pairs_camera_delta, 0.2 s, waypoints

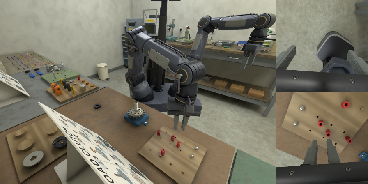R 163 135 510, 1 87 50, -99 -5 10, 18. L 624 -153 745, 2 87 49, -79 31 -52, 110. Base. Camera 464, -1 -87 -49

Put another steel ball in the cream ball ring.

R: position x=+39 y=+25 z=-19 rotation rx=-0.3 ry=-6.5 rz=-3.6 | L: position x=+0 y=+0 z=+0 | base forward=+0 left=+0 turn_left=+0.0
